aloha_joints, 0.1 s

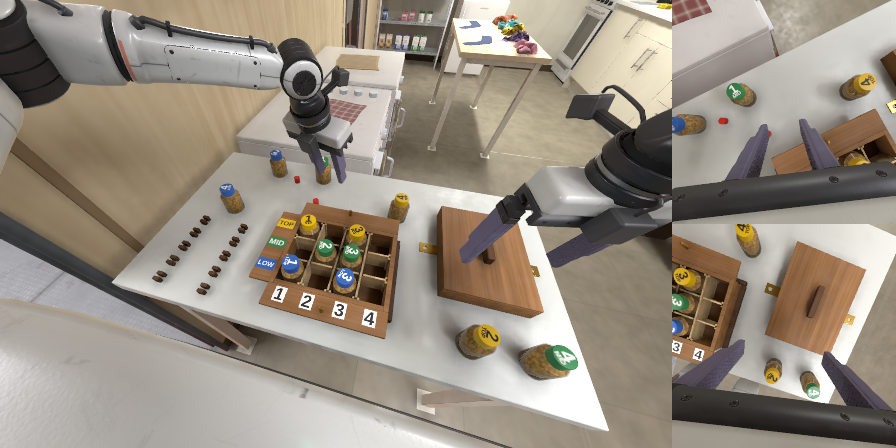R joints 121 51 -109 122 104 -82 55, 397 -199 188, 11 2 -99, 21 -98 0, 128. L joints 109 33 -114 90 94 -62 38, 585 149 134, 31 -9 -95, -31 -95 -1, 51. Torso joints 378. Base. Head 15 51. Camera 143 20 501, 61 16 -78, 26 -97 0
[1.897, 0.569, -1.990, 1.566, 1.640, -1.077, 0.669, 0.40, 2.111, 0.896, -1.903, 2.124, 1.813, -1.424, 0.961, 1.00, 0.378, 0.000, 0.000, 0.000, 0.260, 0.892]

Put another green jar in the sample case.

[1.858, 0.551, -1.999, 1.403, 1.645, -1.026, 0.589, 0.40, 2.111, 0.896, -1.903, 2.123, 1.815, -1.425, 0.960, 1.00, 0.377, 0.000, 0.000, 0.000, 0.259, 0.891]
